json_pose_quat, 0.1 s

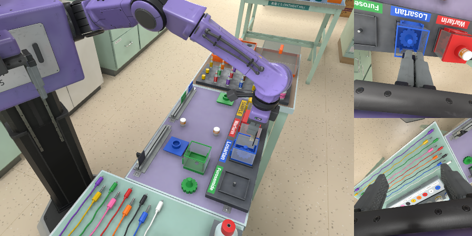R 356 -47 409, 0 0 -100, 0 100 0, 94. L 581 484 163, -12 10 -99, -43 89 14, 7. Base. Camera 840 -46 704, -56 48 -68, 65 76 0
{"right": {"position": [0.356, -0.047, 0.409], "rotation": [0.001, 0.001, 1.000, 0.000], "gripper": 0.094}, "left": {"position": [0.581, 0.484, 0.163], "rotation": [0.048, 0.222, -0.972, -0.063], "gripper": 0.007}, "base": [0.000, 0.000, 0.000]}

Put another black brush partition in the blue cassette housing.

{"right": {"position": [0.355, -0.047, 0.410]}, "left": {"position": [0.587, 0.489, 0.159], "rotation": [0.044, 0.222, -0.972, -0.063], "gripper": 0.000}}
